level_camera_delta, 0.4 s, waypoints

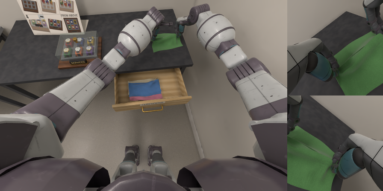R 269 631 802, 0 100 0, -22 0 98, 0, tips 22 51 151, 30 70 153, 6 71 153. L 78 632 768, 1 100 0, 5 0 -100, 0, tips 22 -53 151, 30 -71 154, 6 -68 152. Base. Head 0 66. Camera 1522, 0 91 41, 100 0 0

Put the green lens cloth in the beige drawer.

R500500500t502511496i500491497m500497499 L500505502t500497498i500506498m500498501 B500500500 E499500
